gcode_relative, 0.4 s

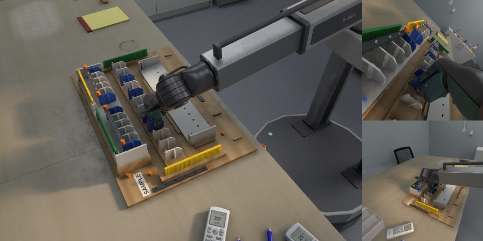R 773 -87 64, 0 0 -100, 0 -100 0, 10, tips 15 35 122, 24 60 122, 6 61 123, -9 31 78, -19 32 71. Base. Camera 1000 550 774, -31 -62 -73, -89 46 -1

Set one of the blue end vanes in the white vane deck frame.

G91 G1 X-0.4 Y0.7 Z0.3 A0.0 B0.0 C0.0 S0.0
M100 (thumb) 0.0 6.0 -0.1
M100 (index) 0.7 -5.9 -1.2
M100 (middle) 0.0 -5.3 0.0
